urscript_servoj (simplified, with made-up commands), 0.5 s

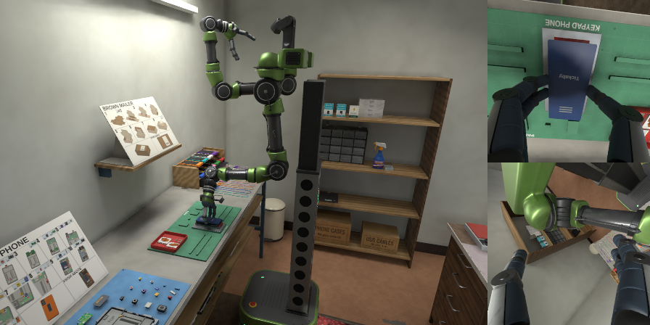R joints -34 80 95 7 100 -3, 306 -112 1761, -57 -42 -71, 50 51 -70, 126, tips 0 -75 146, 12 74 147, -12 74 147. L joints 3 -15 101 -40 -85 -90, 364 304 906, -2 0 -100, 0 100 0, 51, tips 0 33 144, 12 -35 146, -12 -35 146. Torso joints 823. Base. Camera -202 1627 1694, 26 -91 -31, -96 -28 2
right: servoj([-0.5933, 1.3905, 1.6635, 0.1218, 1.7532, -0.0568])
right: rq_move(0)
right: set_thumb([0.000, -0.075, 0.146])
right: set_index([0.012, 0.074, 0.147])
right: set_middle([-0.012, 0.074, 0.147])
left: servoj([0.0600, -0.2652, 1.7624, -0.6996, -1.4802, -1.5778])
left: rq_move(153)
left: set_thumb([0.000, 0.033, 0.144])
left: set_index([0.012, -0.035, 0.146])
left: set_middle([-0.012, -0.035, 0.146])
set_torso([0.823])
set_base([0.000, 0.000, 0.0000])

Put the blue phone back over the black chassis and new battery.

right: servoj([-0.5928, 1.3906, 1.6618, 0.1224, 1.7545, -0.0569])
left: servoj([0.0817, -0.2691, 1.7602, -0.6716, -1.4495, -1.5833])
left: rq_move(183)
left: set_thumb([0.000, -0.005, 0.129])
left: set_index([0.012, -0.001, 0.135])
left: set_middle([-0.012, -0.001, 0.135])
set_base([0.000, 0.000, 0.0001])
